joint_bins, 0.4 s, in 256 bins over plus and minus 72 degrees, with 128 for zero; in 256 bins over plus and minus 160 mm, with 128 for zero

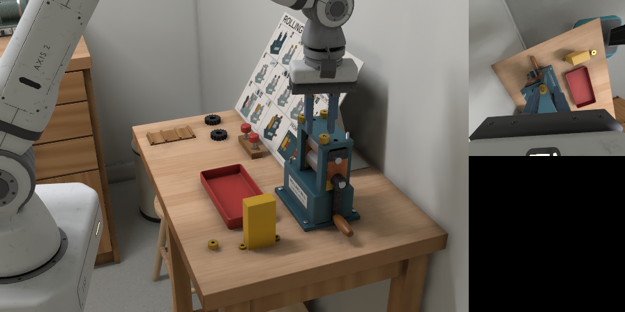R joints -15 26 93 0 62 106, 594 138 1075, 0 0 -100, -100 3 0, 28. Torso joints 528. Base. Camera 397 -794 1551, 4 87 -49, 100 -6 -3

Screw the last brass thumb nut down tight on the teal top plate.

127 113 157 128 114 73 77 128 128 128 128
